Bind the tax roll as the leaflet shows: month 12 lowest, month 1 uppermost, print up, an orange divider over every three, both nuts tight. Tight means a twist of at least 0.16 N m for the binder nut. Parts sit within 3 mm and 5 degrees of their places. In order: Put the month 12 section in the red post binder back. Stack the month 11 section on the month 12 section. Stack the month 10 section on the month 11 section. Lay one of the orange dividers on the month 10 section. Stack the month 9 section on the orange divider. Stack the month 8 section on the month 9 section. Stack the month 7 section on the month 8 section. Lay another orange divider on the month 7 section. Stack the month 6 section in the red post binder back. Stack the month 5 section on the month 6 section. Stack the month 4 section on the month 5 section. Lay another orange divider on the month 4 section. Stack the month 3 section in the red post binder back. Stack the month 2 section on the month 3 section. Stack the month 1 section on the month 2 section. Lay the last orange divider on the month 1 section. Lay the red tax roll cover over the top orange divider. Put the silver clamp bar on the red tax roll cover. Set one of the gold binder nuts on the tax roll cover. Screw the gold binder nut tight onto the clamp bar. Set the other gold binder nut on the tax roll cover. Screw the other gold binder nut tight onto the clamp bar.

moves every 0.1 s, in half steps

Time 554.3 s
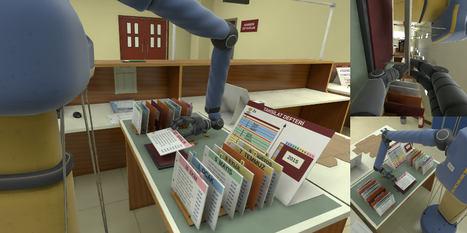C519 R503608517406500465500400501000t500490676i515509677m485511678e552489504

hold
R496502497503500492500t500516492i500487494m500484492
R493506495506500481500t500506498i500495498m500494498
R493508490511500472500t500499500i500501500m500501500
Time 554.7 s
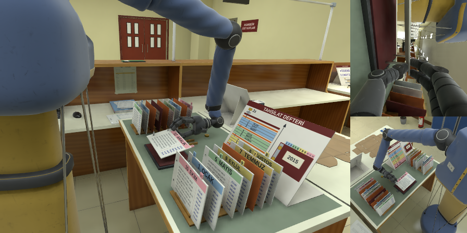C519 R503610516407509465491400497000t500490676i515510678m485512678e555488500

R495508485513500467500t500498500i500502500m500502500
R499508471514500464500t500497500i500503500m500502500
R503508461514500464500t500497499i500505500m500502499
R503510465514500464500t500492500i500508500m500505499
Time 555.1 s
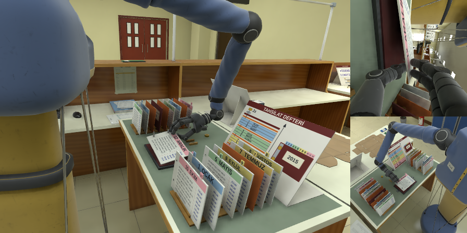C519 R503613511412534466468406488007t500485676i515514677m485515678e568481480

R498512479514502464500t500492500m500507499
R495512489515502462500t500493501m500505500
R492512493514500464500t500496500m500501500
R500506496513500471500
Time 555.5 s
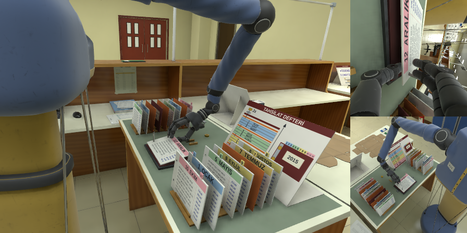C519 R503617509423556470448417480021t500477677i515519678m485521678e574472469

R515500495509500478500
R529494495510502475500i500501501
R530488498513500471500t500501500
R528468502513500467500t500502500
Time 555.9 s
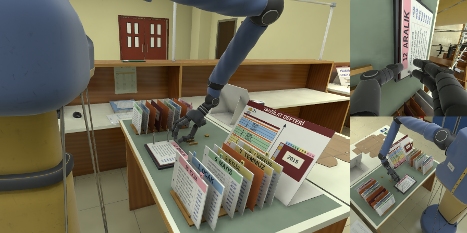C519 R509616509436573476432432474022t500476677i515520678m485520678e577465461

R520444508514498464500t500502500
R514424520513496467500t500502500
R511414537511496472500
R508414554506498484500
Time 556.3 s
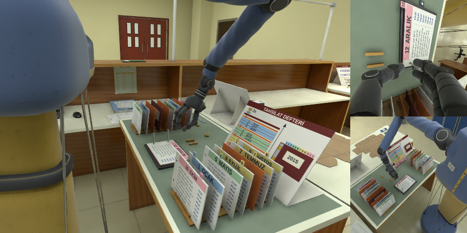C519 R513601515454587482419451467019t500478676i515520678m485520678e580455452

R504418567501500493500
R500418573
R498420574
R499420576499498498500
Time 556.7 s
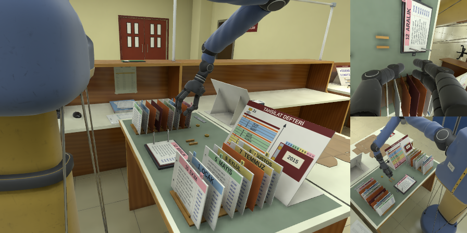C519 R514585531456588483418453467019t500478676i515520678m485520678e579454454

R498426579
R498436588500500496500
R497450595501500493500
R501466602504500489500e478518578
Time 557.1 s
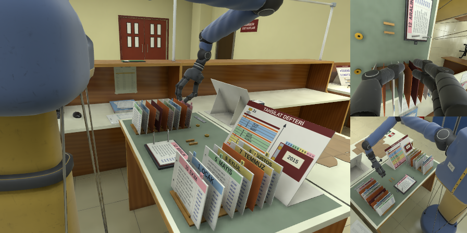C519 R515573550460590483416457467019t500479676i515520678m485520678e577457464

R502480604505500488500
R502490608506500486500
R501498606506500484500
R501502606506500484500
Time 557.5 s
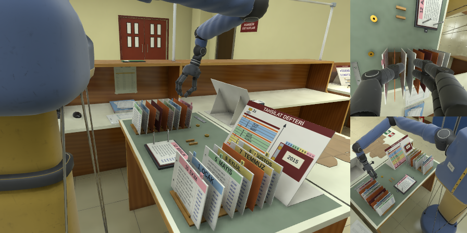C519 R516572573468594487413466465019t500479676i515520678m485520678e571461481

R501502606506500484500
R502502604507500483500e454510592
R501502606507500483500
R499502607508500485500e445500592
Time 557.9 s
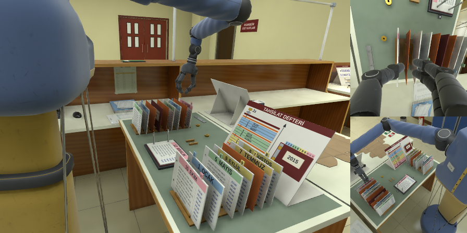C519 R517573595478597490410476464019t500479676i515520678m485520678e562463499

R495504603508500485500e442484591
R487510596506500486500e436468596
R479514584505502488500e436466592
R477516567505502491500e441472576
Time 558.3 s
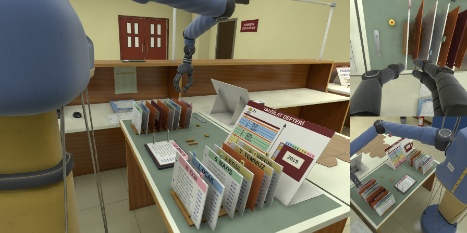C519 R515576615486599493408484464019t500479676i515520678m485520678e549458517

R480512545
R487506520
R495502503
hold
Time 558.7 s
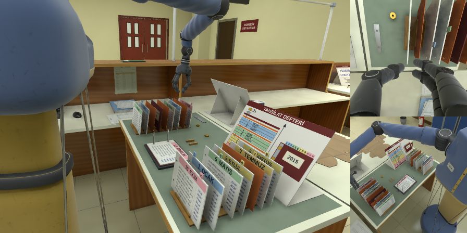C519 R513578620487599494408486464019t500479676i515520678m485520678e544456523

hold
R498510492
R500524487501500497500
R503534483
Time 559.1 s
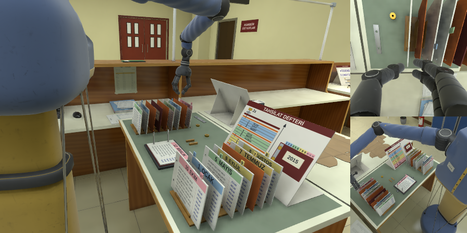C519 R513582618488599494408487464019t500479676i515520678m485520678e545457523

R502536486
R499536489
R494530492502498499500
R494516496
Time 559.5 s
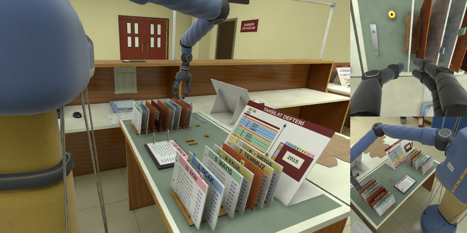C519 R513589617488599495408487463019t500479676i515520678m485520678e545461522

hold
hold
hold
hold
R498500496501500502500t500504500i500495499m500497500
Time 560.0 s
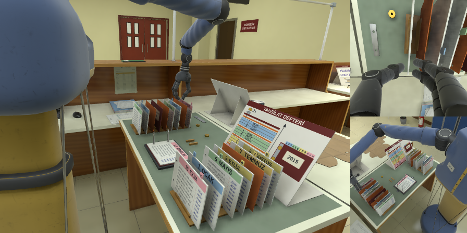C519 R513590617489599495408488463019t500479676i515520678m485520678e545461522

R498504496t500505500i500494499m500496500
R498506496t500505500i500494500m500496500
R497506499t500505500i500495500m500496500
R497504499500500500500t500505500i500495500m500496500
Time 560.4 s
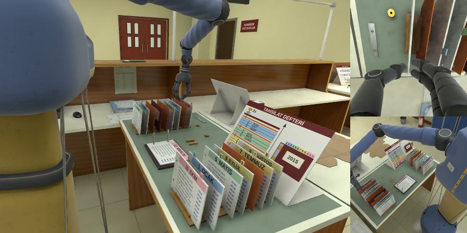C519 R513592617488599495408487463008t500484676i515514678m485516678e545462522

R496502497t500505500i500495500m500496500
Rt500505500i500495500m500496500
Rt500499500i500500499m500496500
Ri500501499m500496500
Rt500506498i500494498m500497499
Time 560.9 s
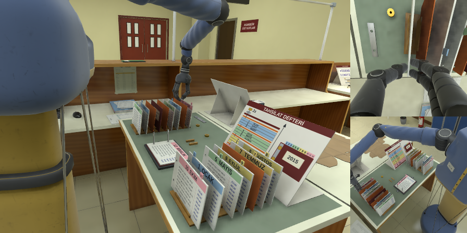C519 R513592616488599495408487463003t500486677i515512678m485511678e545462522

Rt500517493i500487496m500491496
Rt500524488i500481492m500484492
R499496498t500525487i500479491m500482491
Rt500524487i500479490
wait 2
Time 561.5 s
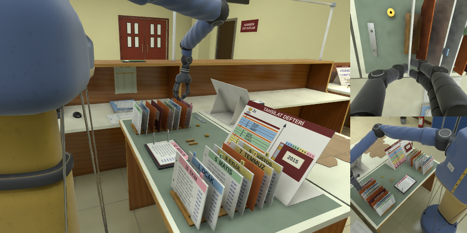C519 R513592617488599495408487463000t500490676i515510678m485510677e544462522

R500474500
R504452498
R510426493e511468490
R516412479498500501500e518462482
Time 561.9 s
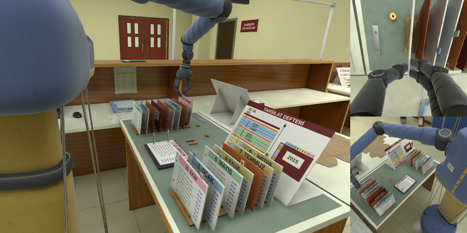C519 R515582616487599496408487463000t500490676i515510678m485510677e547459520

R525400465497500504500e528460471
R531402449
R534404441
R533406439496500502500
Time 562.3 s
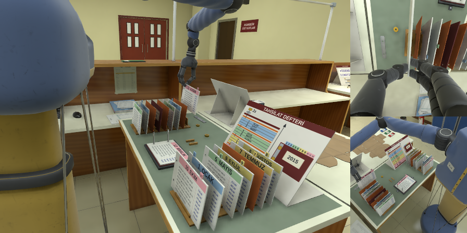C519 R522562606486599495408485463000t500490676i515510678m485510677e556450509

R535406439495500504500
R533412435495498507500
R530434421492498515500
R528458406487500524500
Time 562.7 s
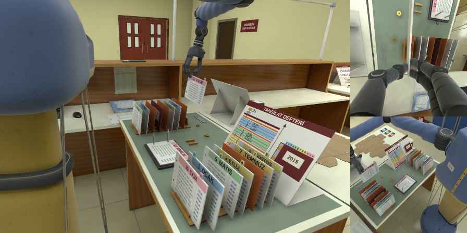C519 R528547592478597492410477463000t500490676i515510678m485510677e565446495

R526482398485500532500
R521496396483500537500
R514508397483498537500e518474455
R508512398483498537500
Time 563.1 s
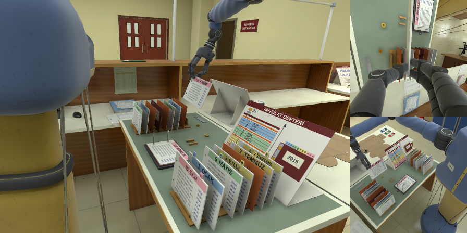C519 R532546573457589483418454466000t500490676i515510678m485510677e571445481

R496522391482498540500
R487536391482500540500
R470546401483500537500
R456554410484500535500
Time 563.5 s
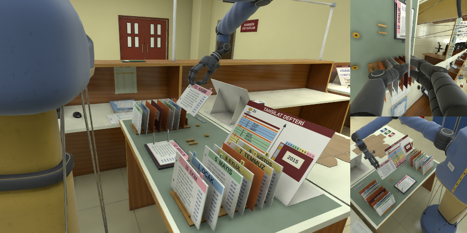C519 R527554551435571474434430473000t500490676i515510678m485511677e575448471

R450560415485500534500
R446562417487500533500
R446564417487500533500
R448566421485500534500
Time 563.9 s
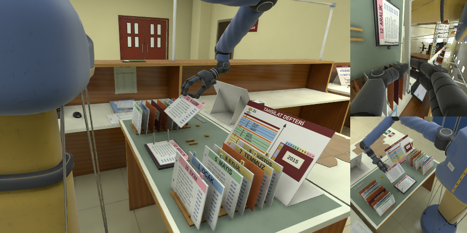C519 R516567534421551468453414480000t500490676i515509678m485511678e575453470

R451572428484500535500e478532555
R454578438484502535500e473540573
R460582450484502537500
R465582457484502537500
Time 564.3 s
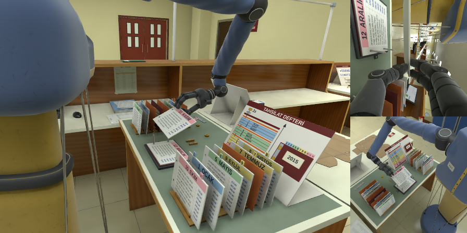C519 R507583523410525463477403491000t500490676i515509678m485511678e570461482

R470580466485502534500
R473572468488502530500e435580590
R478558473490502525500
R485540478493502517500
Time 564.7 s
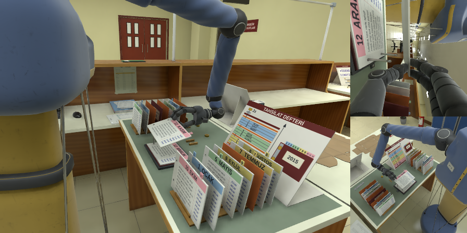C519 R503596517407503463497400499000t500490676i515509678m485511678e559476500

R489520487495502509500
hold
Rt500522488i500479489
hold
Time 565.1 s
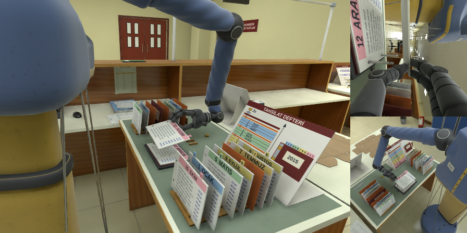C519 R502598516407500464500400500000t500490676i515509678m485512678e557480502

hold
R498508496499498498500
R499518494500496500500
R499522494
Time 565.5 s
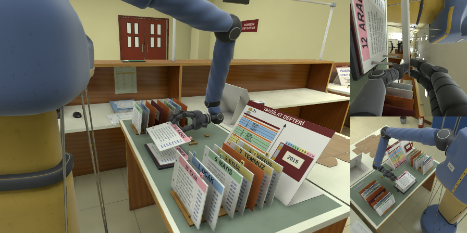C519 R503601516408500462500400500000t500490676i515509678m485512678e555481504

R496522495498498501500
R496522495
R498524496
R498524496
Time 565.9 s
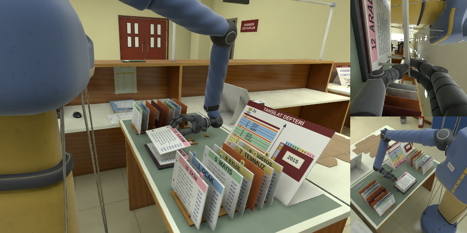C519 R503606516408499461500400501000t500490676i515509678m485512678e552486506

R496522497
R496512497
R496502497
hold
hold
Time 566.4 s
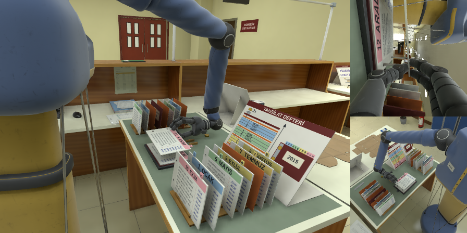C519 R502609515408499461500400501000t500490676i515509677m485512678e550489507

R499490498
R499482498
R499482498501504497500
R499486498
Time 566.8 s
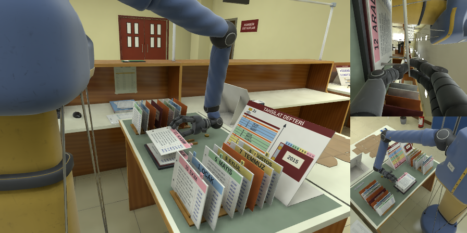C519 R502607516407500462500400501000t500490676i515508677m485512678e552487505

R500496496500504500500
R497504499500504500500
R499510498
R498510496
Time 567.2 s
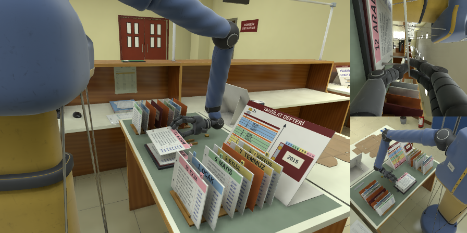C519 R503608516407500464499400501000t500490676i515508677m485512678e553488503

R496506497
hold
hold
R497490499
